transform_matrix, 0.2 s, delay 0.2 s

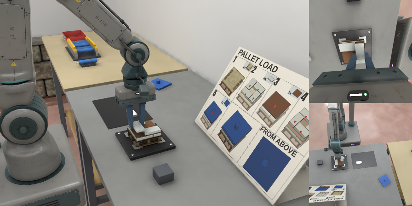R 365 -31 83, -1 0 -100, -100 1 1, 25. Base. Camera 88 -769 552, 37 81 -46, 91 -42 0
matrix: -0.008 -1.000 -0.008 0.365 -1.000 0.008 0.003 -0.031 -0.003 0.008 -1.000 0.083; gripper: 0.025
base: 0.000 0.000 0.000

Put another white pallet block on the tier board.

matrix: -0.008 -1.000 -0.008 0.363 -1.000 0.008 0.004 -0.032 -0.004 0.008 -1.000 0.072; gripper: 0.015
